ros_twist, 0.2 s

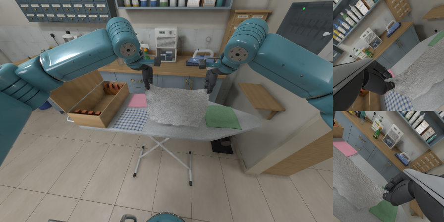R 553 -126 1143, 0 0 -100, 100 -1 0, 0, tips 15 44 122, 22 53 125, 4 52 124. L 560 131 1142, 0 0 -100, -100 2 0, 0, tips 16 -42 123, 22 -54 125, 4 -50 123. Base. Head 6 43. Camera 141 8 1396, 73 7 -68, 10 -99 0

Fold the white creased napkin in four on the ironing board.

right_twist: {linear: {x: 0.000, y: 0.000, z: 0.000}, angular: {x: 0.00, y: 0.00, z: 0.00}}
right_gripper: {position: 0.000}
right_thumb: {thumb_x: 0.000, thumb_y: 0.000, thumb_z: 0.000}
right_index: {index_x: 0.000, index_y: 0.000, index_z: 0.000}
right_middle: {middle_x: 0.000, middle_y: 0.000, middle_z: 0.000}
left_twist: {linear: {x: 0.000, y: 0.000, z: 0.000}, angular: {x: 0.00, y: 0.00, z: 0.00}}
left_gripper: {position: 0.000}
left_thumb: {thumb_x: 0.000, thumb_y: 0.000, thumb_z: 0.000}
left_index: {index_x: 0.000, index_y: 0.000, index_z: 0.000}
left_middle: {middle_x: 0.000, middle_y: 0.000, middle_z: 0.000}
cmd_vel: {linear: {x: 0.008, y: 0.041}, angular: {z: -0.10}}
head: {pan: 0.00, tilt: 0.00}
